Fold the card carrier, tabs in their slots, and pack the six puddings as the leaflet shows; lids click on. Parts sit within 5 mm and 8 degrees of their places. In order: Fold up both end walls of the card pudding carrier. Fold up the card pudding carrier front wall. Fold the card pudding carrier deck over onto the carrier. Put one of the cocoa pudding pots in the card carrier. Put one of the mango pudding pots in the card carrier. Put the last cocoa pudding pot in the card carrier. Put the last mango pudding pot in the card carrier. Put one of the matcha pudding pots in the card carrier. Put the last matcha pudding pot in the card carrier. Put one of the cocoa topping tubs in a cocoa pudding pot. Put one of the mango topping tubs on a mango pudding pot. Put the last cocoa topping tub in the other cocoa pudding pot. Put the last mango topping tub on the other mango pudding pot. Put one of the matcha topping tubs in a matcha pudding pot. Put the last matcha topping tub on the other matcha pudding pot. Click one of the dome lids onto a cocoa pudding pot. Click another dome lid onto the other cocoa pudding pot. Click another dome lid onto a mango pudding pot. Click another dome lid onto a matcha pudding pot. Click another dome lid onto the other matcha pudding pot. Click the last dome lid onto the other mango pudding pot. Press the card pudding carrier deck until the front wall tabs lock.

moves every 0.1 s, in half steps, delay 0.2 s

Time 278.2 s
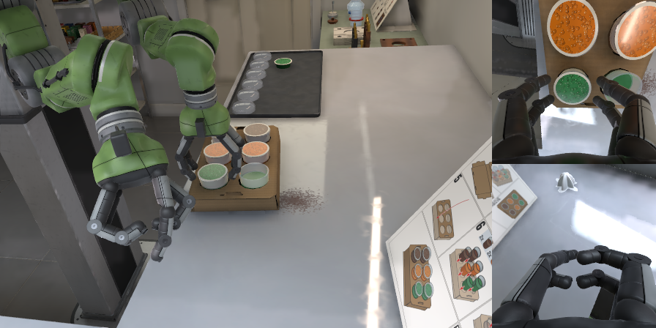C534 R462592340524571434406500466000t500500647i518511608m482511608r482489608e396567436 L472618420500600500600500492069t518542646i518457647m482459647r482540647e436559489

L498504504
L498504504
hold
hold
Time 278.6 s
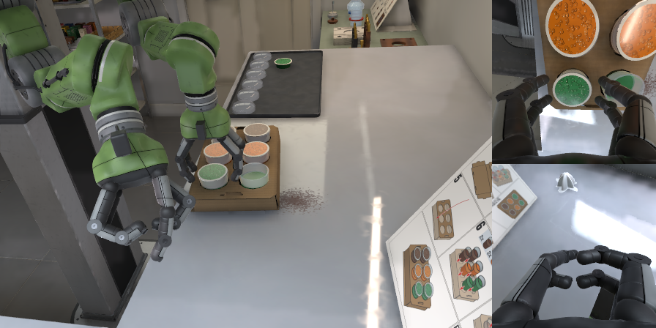C534 R462591340524571434406500466000t500500647i518511608m482511608r482489608e396567436 L472619420500600500600500492074t518544646i518455646m482456647r482544647e436559489

hold
hold
hold
L498498504
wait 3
L498480504
L498462505t500497500i500503500m500503500r500497500
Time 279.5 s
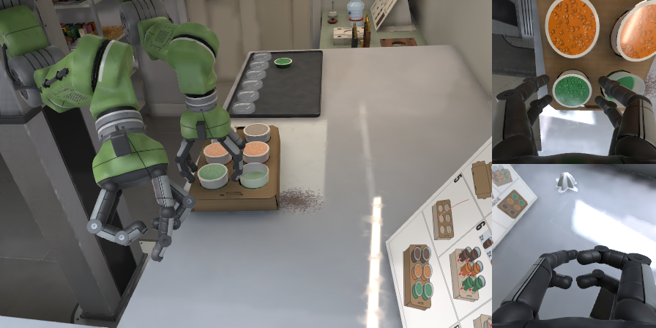C534 R462591340524571434406500466000t500500647i518511608m482511608r482489608e396567436 L472620420500600500600500492073t518544646i518455646m482456647r482544647e436560489

L502458519i500504500m500504500r500496500
L508468539t500493500i500510500m500510499r500490499
L519482573500502500500t500498500i500502500m500502500r500498500
L529492604m500499500r500501500
